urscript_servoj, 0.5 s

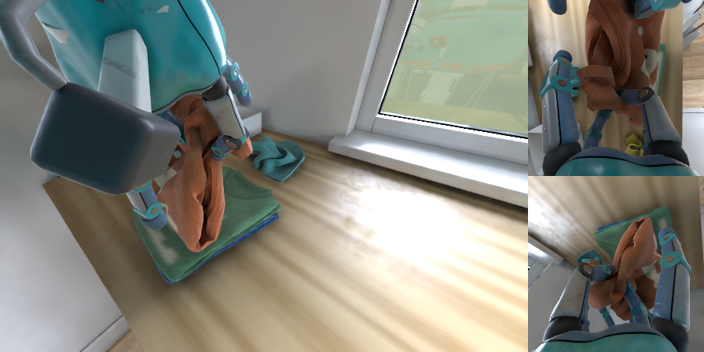R joints 98 9 -78 109 70 -101 55, 329 55 189, 44 -8 -90, 42 90 12, 5, tips 0 -11 121, 75 0 122, 0 7 119, -75 0 122. L joints 80 59 -74 109 -73 65 -118, 423 128 185, -9 -41 -91, -100 2 9, 4, tips 0 10 121, 77 0 122, 0 -8 120, -76 0 122. Torso joints 402. Base. Head 0 35. Camera 166 0 271, 82 0 -58, 0 -100 0
servoj([1.7073, 0.1510, -1.3604, 1.9066, 1.2281, -1.7608, 0.9665]) # right
rq_move(245) # right
set_thumb([0.000, -0.011, 0.121]) # right
set_index([0.075, 0.000, 0.122]) # right
set_middle([0.000, 0.007, 0.119]) # right
set_ring([-0.075, 0.000, 0.122]) # right
servoj([1.4028, 1.0274, -1.2955, 1.8971, -1.2742, 1.1330, -2.0580]) # left
rq_move(246) # left
set_thumb([0.000, 0.010, 0.121]) # left
set_index([0.077, 0.000, 0.122]) # left
set_middle([0.000, -0.008, 0.120]) # left
set_ring([-0.076, 0.000, 0.122]) # left
set_torso([0.402])
set_base([0.000, 0.000, 0.0000])
set_head([0.0016, 0.6118])

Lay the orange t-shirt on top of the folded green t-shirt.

servoj([1.7353, 0.0448, -1.3879, 1.7907, 1.2381, -1.7361, 1.0005]) # right
rq_move(255) # right
set_thumb([0.000, 0.006, 0.110]) # right
set_index([0.076, 0.000, 0.122]) # right
set_middle([0.000, -0.013, 0.104]) # right
set_ring([-0.076, 0.000, 0.121]) # right
servoj([1.3558, 1.0934, -1.2938, 1.9279, -1.2695, 1.1335, -2.1303]) # left
rq_move(255) # left
set_thumb([0.000, -0.008, 0.109]) # left
set_index([0.077, 0.000, 0.121]) # left
set_middle([0.000, 0.015, 0.103]) # left
set_torso([0.404])
set_base([0.000, 0.000, 0.0003])
set_head([0.0016, 0.6144])
